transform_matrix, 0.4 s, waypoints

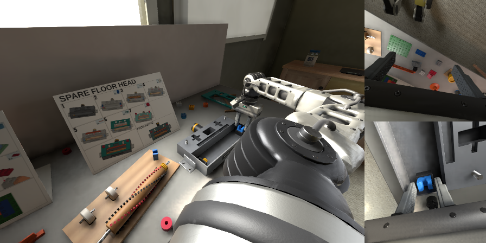R 125 -685 57, 0 1 -100, 96 -29 0, 36. L 237 194 345, 0 0 -100, 0 100 0, 110. Base. Head -59 35. Camera 85 -76 456, 42 -71 -57, -86 -51 0
right matrix: 0.294 0.956 0.001 0.125 0.956 -0.294 0.005 -0.685 0.005 -0.001 -1.000 0.057; gripper: 0.036
left matrix: -1.000 -0.002 0.001 0.237 -0.002 1.000 -0.002 0.194 -0.001 -0.002 -1.000 0.345; gripper: 0.110
base: 0.000 0.000 0.000
head: -1.037 0.605

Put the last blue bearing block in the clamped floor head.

right matrix: 0.299 0.954 0.002 0.155 0.954 -0.299 0.001 -0.647 0.001 0.002 -1.000 0.102
left matrix: -1.000 -0.001 0.001 0.237 -0.002 1.000 -0.002 0.194 -0.001 -0.002 -1.000 0.345
base: -0.001 0.000 0.000
